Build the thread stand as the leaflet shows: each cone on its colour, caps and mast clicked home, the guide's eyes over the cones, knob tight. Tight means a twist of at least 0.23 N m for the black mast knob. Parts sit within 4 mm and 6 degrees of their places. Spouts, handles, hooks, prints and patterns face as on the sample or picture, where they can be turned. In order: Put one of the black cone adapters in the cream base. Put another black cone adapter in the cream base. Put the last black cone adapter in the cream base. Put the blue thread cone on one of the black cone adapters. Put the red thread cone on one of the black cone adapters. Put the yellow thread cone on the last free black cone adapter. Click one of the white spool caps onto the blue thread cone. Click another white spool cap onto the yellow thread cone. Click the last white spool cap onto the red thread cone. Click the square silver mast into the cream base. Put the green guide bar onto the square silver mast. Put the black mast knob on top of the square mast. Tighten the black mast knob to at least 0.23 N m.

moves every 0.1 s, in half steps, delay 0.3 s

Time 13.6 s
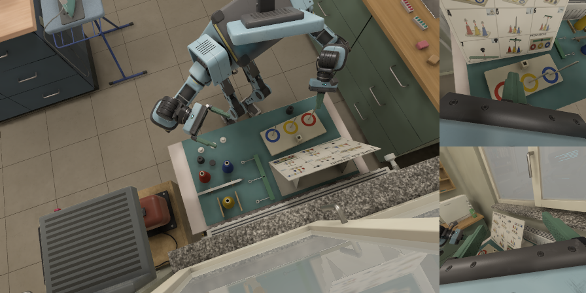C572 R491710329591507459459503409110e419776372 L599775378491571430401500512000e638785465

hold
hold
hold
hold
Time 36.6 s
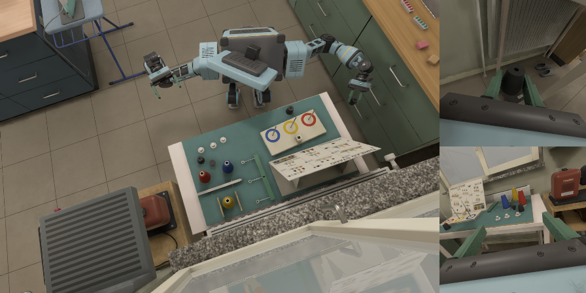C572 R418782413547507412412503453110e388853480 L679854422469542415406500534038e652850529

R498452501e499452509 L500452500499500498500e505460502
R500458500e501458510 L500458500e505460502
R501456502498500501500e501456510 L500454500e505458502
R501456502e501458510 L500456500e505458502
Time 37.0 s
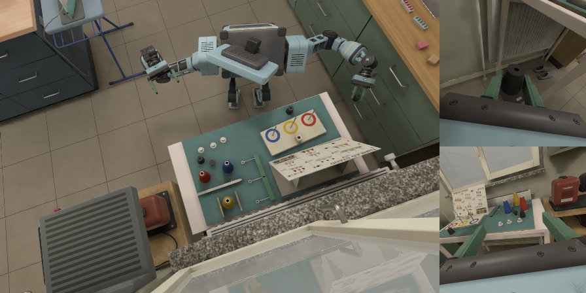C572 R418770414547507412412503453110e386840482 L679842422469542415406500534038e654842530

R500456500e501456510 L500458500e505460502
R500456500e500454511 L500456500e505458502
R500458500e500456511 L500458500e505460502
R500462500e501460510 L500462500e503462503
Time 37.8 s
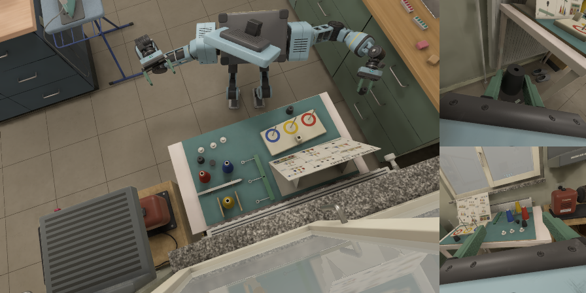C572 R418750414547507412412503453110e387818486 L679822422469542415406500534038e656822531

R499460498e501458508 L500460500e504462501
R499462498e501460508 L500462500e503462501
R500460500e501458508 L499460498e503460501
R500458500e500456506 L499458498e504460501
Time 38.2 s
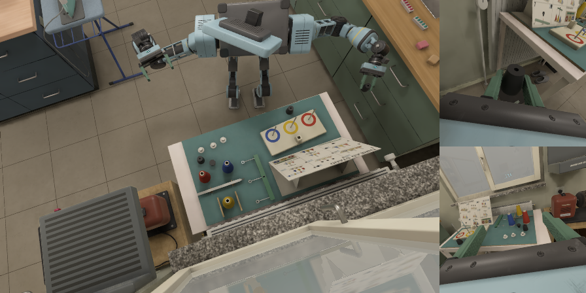C572 R418742414547507412412503453110e387811488 L679814422469541415406500534038e657815531

R500460500e500458506 L500460500e503462501
R500462500e500460506 L500462500e503462501
R499462498e500460506 L500462500e502464499
R499460498e499456504 L500458500e504462499
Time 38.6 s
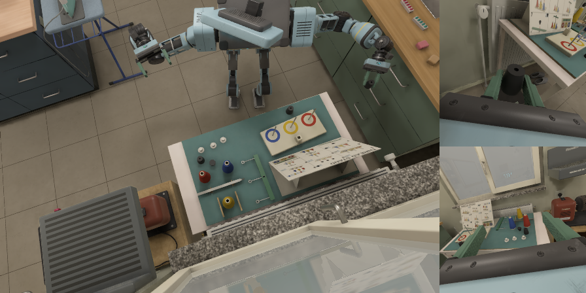C572 R418733414547507412412503453110e387801490 L679806422469541414406500534038e657806532

R500460500e499458504 L500460500e502462499
R500460500e499456504 L500460500e502462499
R499458498e498456505 L500458500e504462499
R499460498e499458504 L500462500e504466499
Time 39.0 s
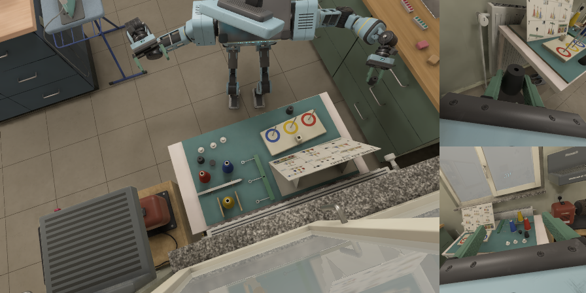C572 R418725414547507412412503453110e387792491 L679797422469542415406500534038e658798532

R500462500e499460504 L500462500e501466497
R500464500502500499500e501460504 L499462498e501466497
R499468498e503466503 L500466500e501466497
R499476498e503474503 L500474500e499474498
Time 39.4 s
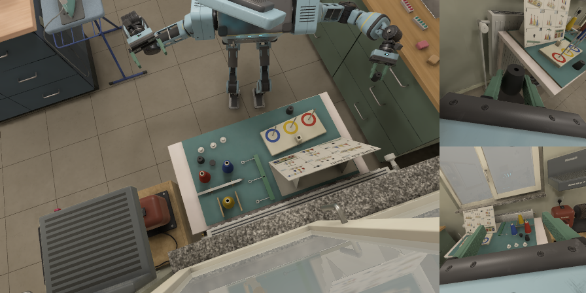C572 R418716413547507412412503453110e386783492 L679788422469542415406500534038e658790532

R502484499e501482502 L500484500e499484498
R502492499 Le501494497
hold
hold
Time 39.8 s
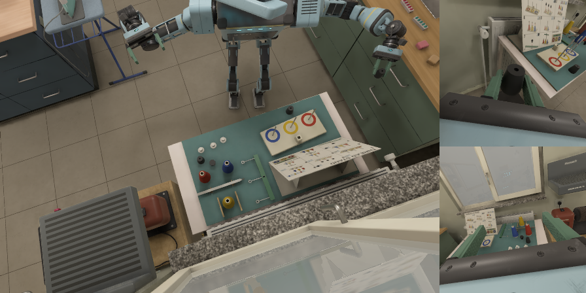C572 R418709413547507412412503453110e387775492 L679781422469542415406500534038e658784531

L500496500500500500500
hold
hold
B500499500
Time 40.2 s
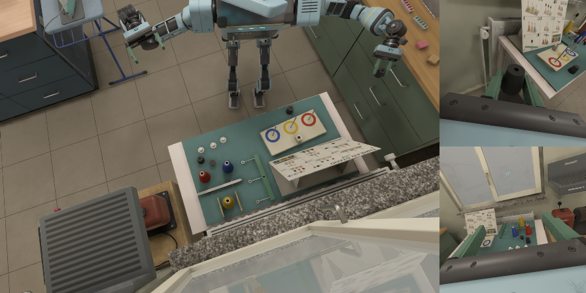C572 R418708413547507412412503453110e387774493 L679780422469542415406500534038e658783531

B501498501
B502495502
B503493503
R497500499 B504490503
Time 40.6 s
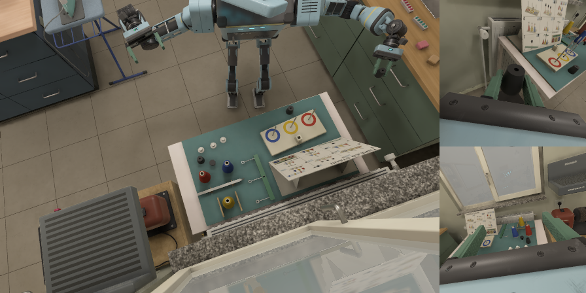C572 R418708413547507412412503453110e387774493 L679780422469542415406500534038e658783531

B505487504
B506485505
B507483507
B508481507
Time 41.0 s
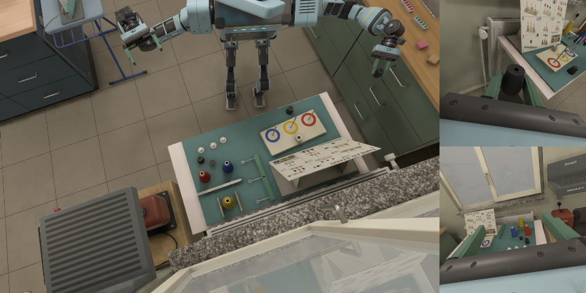C572 R415708411548507412412503452110e384774490 L676780422470542414406500534038e655783531

B509479508
B509477508
B510474509
B511472510
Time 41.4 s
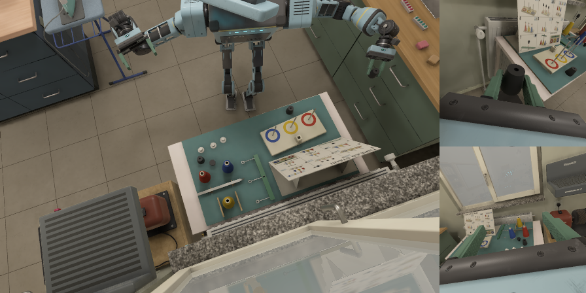C572 R410708405550507413413503451110e377774485 L671780422471542414405500532038e648783530

B512471511
B513469511
B513468512
B514466512
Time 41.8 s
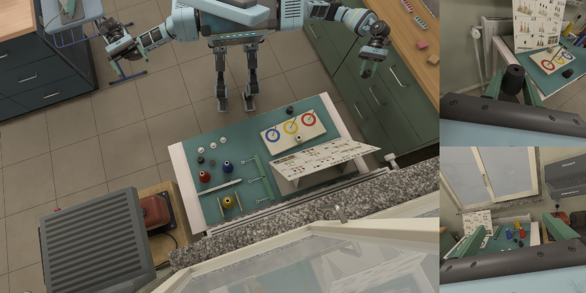C572 R400708396552507415415503448110e364774474 L661780421474542413404500528038e633783529

B514465513
B515464513
B515463513
B516462514
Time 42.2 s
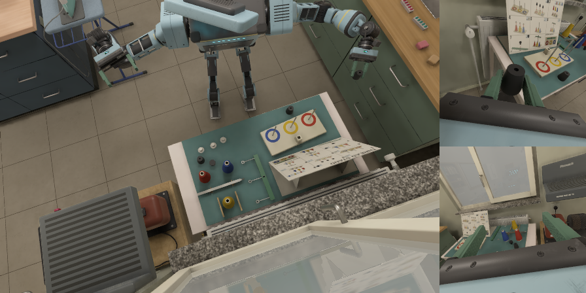C572 R392708387555507417417503445110e355774465 L651780420477542412403500525038e622783527

B516461514
B516461514
B516460514
B516460515
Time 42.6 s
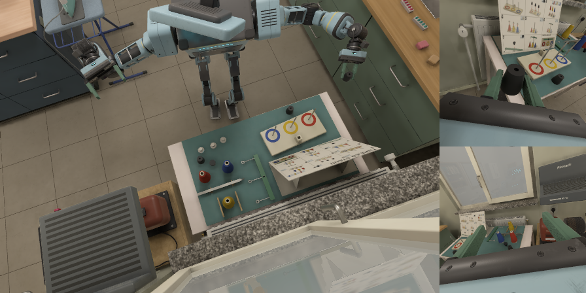C572 R381708375559507419419503442110e341774451 L639780419481542411402500521038e605783525

B516460515
B517460514
B517461514
B516461514
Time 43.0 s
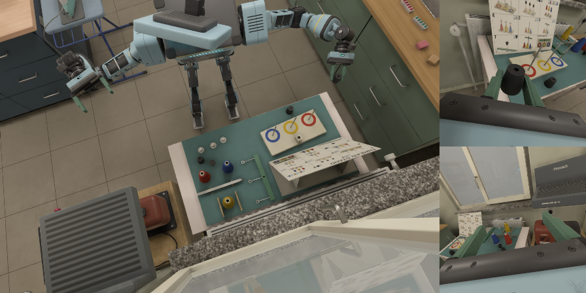C572 R370708361562507422422503438110e327774436 L626780417485542410401500517038e588783521

B515462514
B515462514
B515463514
B515464513
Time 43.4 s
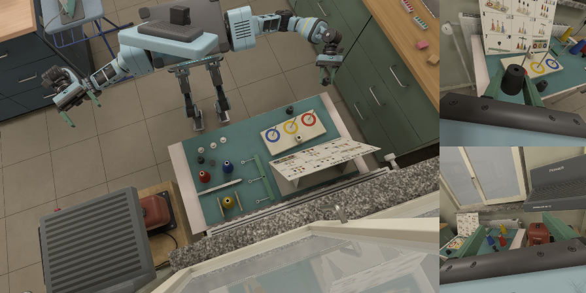C572 R360708347565507425424503435110e314774420 L613780414488542410401500513038e571783516

B514465512
B514467512
B513468512
B512470511
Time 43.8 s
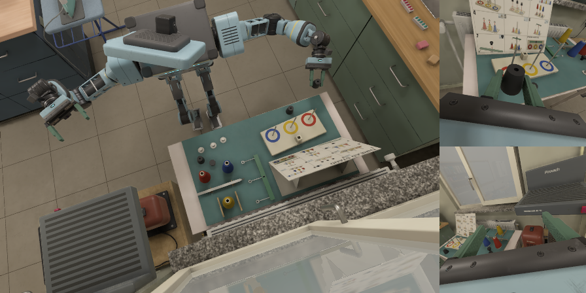C572 R351708334568507427427503432110e302774405 L601780411492542409400500509038e554783511

B512471510
B511473509
B510475509
B509477509
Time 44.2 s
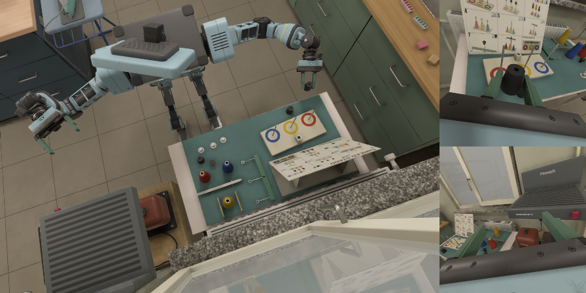C572 R344708322571507430429503429110e292774391 L591780408495542409400500505038e541783507

B508479508
B507482506
B507484506
B506486505
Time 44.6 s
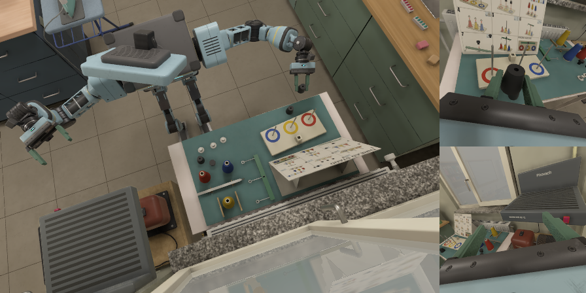C572 R338708312573507432432503427110e283774378 L583780405498542409400500502038e528783502

B505488504
B503491503
B502494503
B502496502
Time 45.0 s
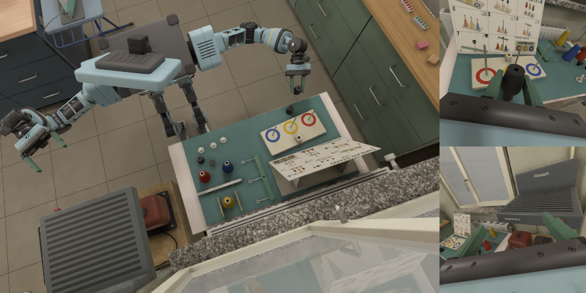C572 R335708307574507433433503426110e280774372 L579780403499542409400500501038e523783500

hold
hold
hold
hold
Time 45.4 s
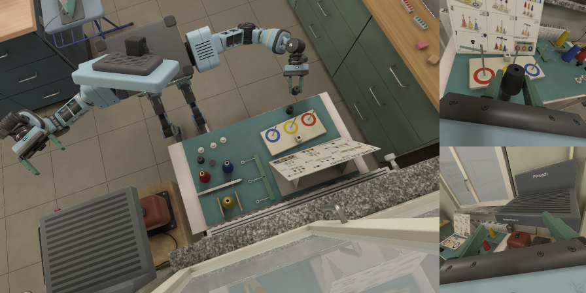C572 R334708305574507433433503426110e278774369 L577780403500542409400500500038e520783499

hold
hold
L517496488
L537492472496502501500
L553486458490508501500
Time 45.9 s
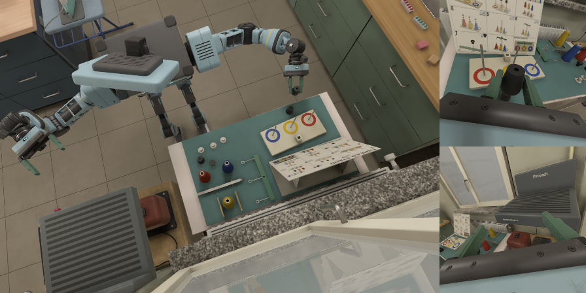C572 R334708305574507433433503426110e278774369 L577780403500542409400500500038e520783498

L561484451484512502500
L563482450481514500500
L560484453483512500500
L549486464489508500500
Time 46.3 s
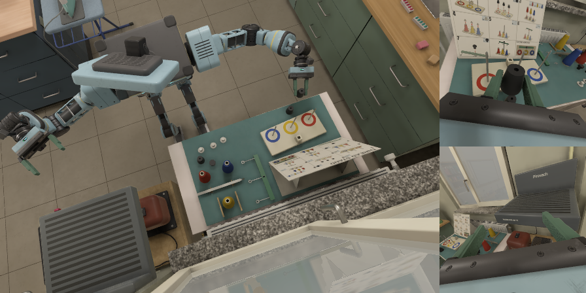C572 R334708305574507433433503426110e278774369 L584779398497539408400499503038e527780493

L536490475
L521494486
L507498495
hold
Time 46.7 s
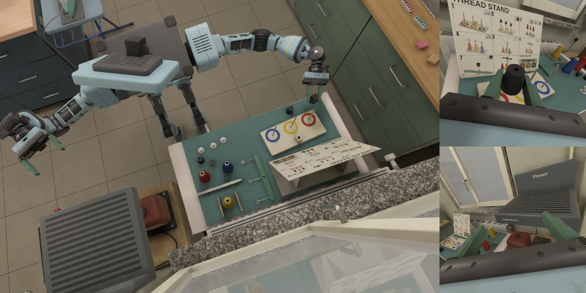C572 R335708305574507433433503426110e278774369 L597775387488527405401500513038e539773478

hold
L498502484498500501500
L497504467
L498506463
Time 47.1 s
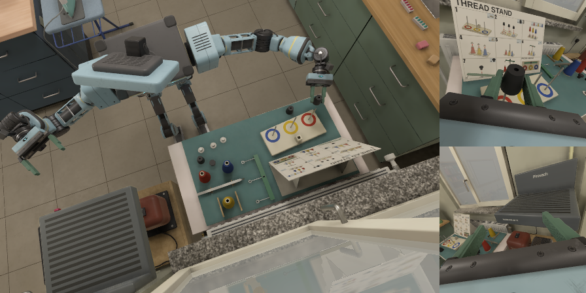C572 R334708305574507433433503426110e278774369 L599774386488527405401500512038e540772477

L498504471
L499506485
L501508496
L500518500
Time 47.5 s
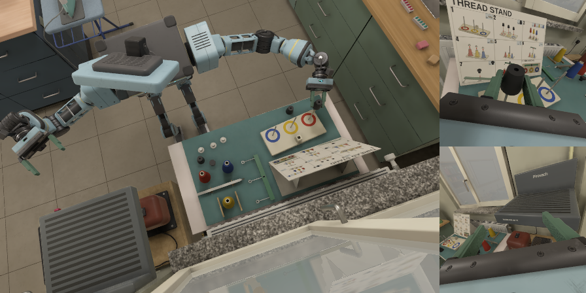C572 R334708305574507433433503426110e278774369 L598776379488527404401500513038e541771474

L500530500
L500536500
L500538500
L499536498
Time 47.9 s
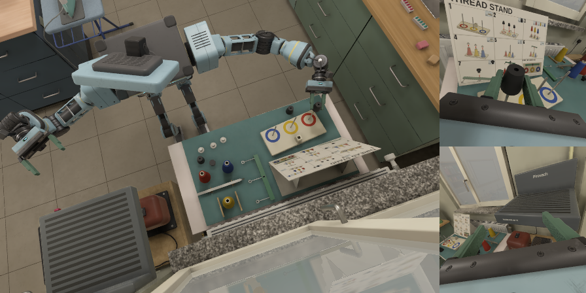C572 R334708305574507433433503426110e278774369 L598778379488527404401500512038e541772474

L499538498
L499548498
L499560498
L499572498
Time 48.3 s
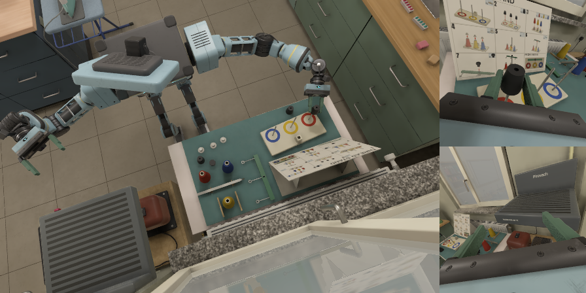C572 R334708305574507433433503426110e278774369 L599787379488526404401500512038e540776472

L499578498
L499568498500500500500
L499552498
L499528498
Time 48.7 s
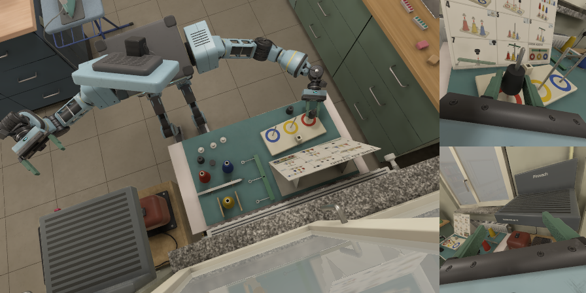C572 R334708305574507433433503426110e278774369 L598800379488526404401500512038e538781470

L499510498
hold
hold
L499500498500500500514
